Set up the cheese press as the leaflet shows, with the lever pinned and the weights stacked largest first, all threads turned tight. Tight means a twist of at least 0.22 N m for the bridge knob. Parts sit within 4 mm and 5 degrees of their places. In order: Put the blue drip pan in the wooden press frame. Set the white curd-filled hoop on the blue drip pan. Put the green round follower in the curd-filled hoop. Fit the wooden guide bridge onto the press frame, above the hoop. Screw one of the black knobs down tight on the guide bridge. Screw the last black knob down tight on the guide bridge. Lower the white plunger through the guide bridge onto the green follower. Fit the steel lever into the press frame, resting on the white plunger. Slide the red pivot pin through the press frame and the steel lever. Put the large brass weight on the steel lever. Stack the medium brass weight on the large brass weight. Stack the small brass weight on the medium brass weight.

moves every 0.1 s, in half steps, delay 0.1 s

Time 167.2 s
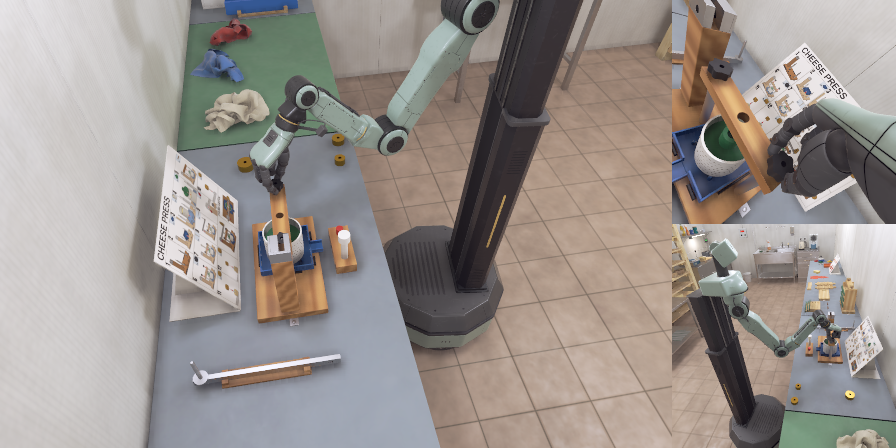C549 R451729489499600500421499438004t501539648i539572650m508554584r487550574e532727538

Rt511504499i493496498
Rt512504499i491496498
Rt514505498i491495497
Rt514507498i491494497
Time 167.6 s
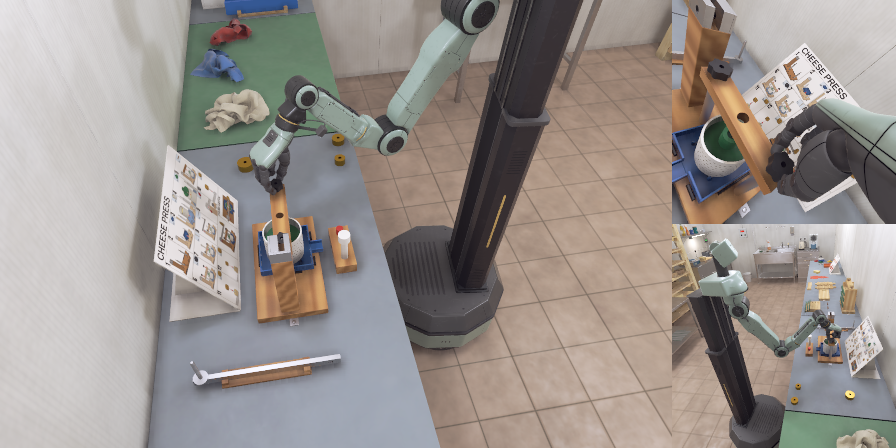C549 R451729489499600500422499438012t508534649i532577651m508554584r487550574e532727538

Rt514508498i492493498
Rt511510498i494492498
Rt507501500i496500500
Rt504498500i498502500
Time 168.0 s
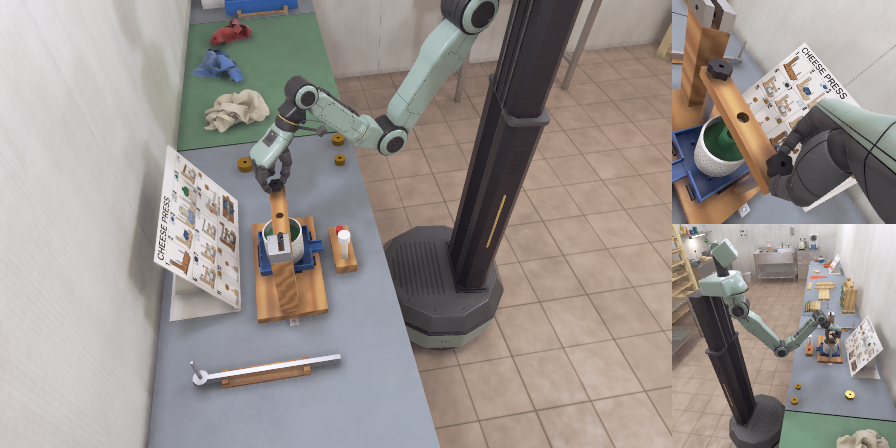C549 R451729489499600500422499438017t519531649i521581650m508554584r487550574e532727538

Rt503497500i499504500
Rt498497499i502503499
Rt489500499i510500499
Rt481505500i517495500
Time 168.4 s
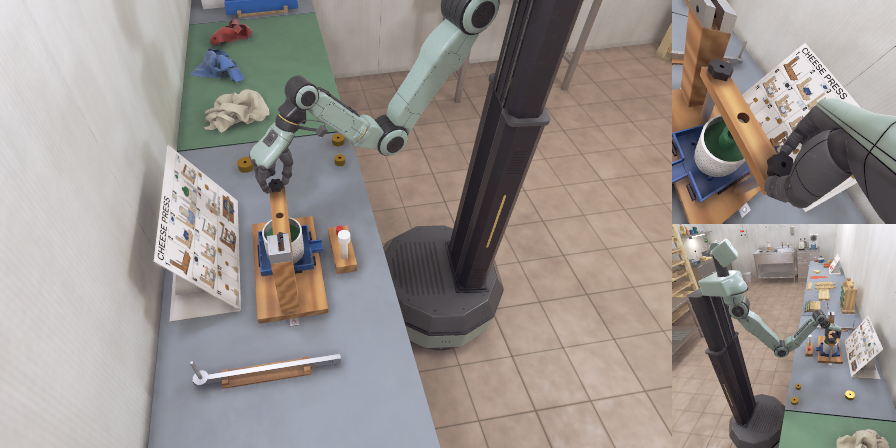C549 R451729489499600500422499438022t520528648i522584650m508554584r487550574e532727538

Rt481510500i518491500
Rt489510500i511490500
Rt499510499i502491499
Rt505510499i495490498
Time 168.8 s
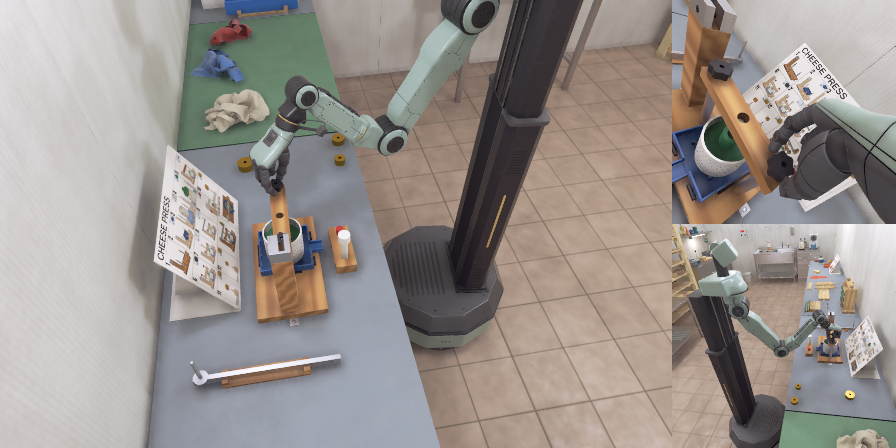C549 R451729489499600500421499438008t500537649i542574650m508554584r487550574e532727538

Rt508510499i494491498
Rt508507500i495494499
Rt509505500i494495499
Rt510505499i493496498
